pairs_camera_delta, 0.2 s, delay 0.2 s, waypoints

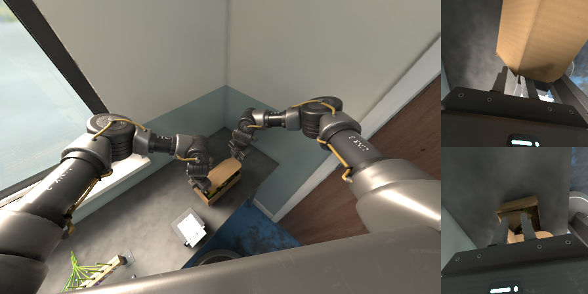R 84 62 815, -9 56 82, 63 67 -38, 27. L -101 188 707, -10 56 82, 69 63 -35, 29. Base. Head -9 49. Camera 817, 0 -65 -76

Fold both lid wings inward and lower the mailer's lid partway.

R: position x=+11 y=+25 z=+4 rotation rx=-0.5 ry=-0.4 rz=-0.6 grip=+1 | L: position x=+17 y=+24 z=+6 rotation rx=-0.3 ry=+0.8 rz=-0.3 grip=-2 | base forward=+0 left=+0 turn_left=+0.0 | head pan=-0.8 tilt=+0.0
